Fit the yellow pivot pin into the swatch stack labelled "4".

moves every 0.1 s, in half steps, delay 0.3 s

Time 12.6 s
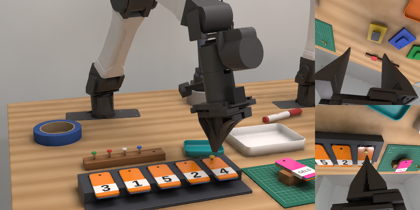C518 R525590457515597482581498558000 L626575501491593464591522536075

R492530509507500505500
R495526510
R492526509
hold
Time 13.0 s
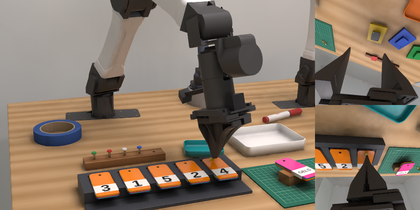C518 R525593457515597481582498558000 L626575501491593464591522536075

hold
R494492505503500503500
R497458505501500502532
R489432515500500500500
R480422526496500498537
R475426535496500498500
R472440538
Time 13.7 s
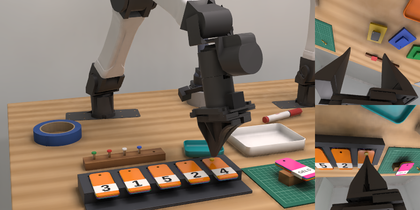C518 R525591458514597482581498558009 L626575501491593464591522536075

R474460534
R479478534
R487488522
R491494511
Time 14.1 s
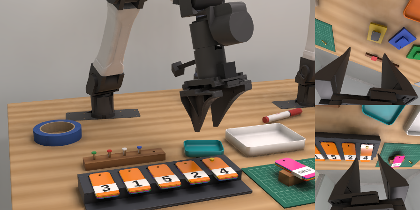C518 R520578463515597481581498558046 L626575501491593464591522536075

hold
hold
hold
hold
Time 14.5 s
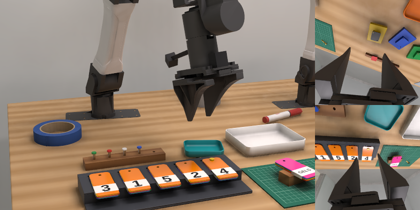C518 R518576467515597481581499558046 L626575501491593464591522536075

hold
hold
hold
hold
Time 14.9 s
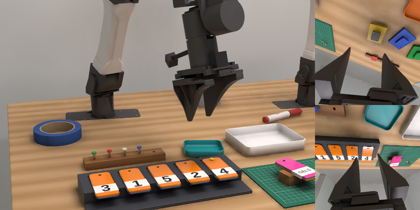C518 R518576467515597481581499558046 L626575501491593464591522536075

hold
hold
hold
hold
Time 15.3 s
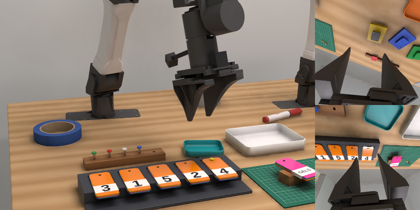C518 R518576467515597481581499558046 L626575501491593464591522536075

done
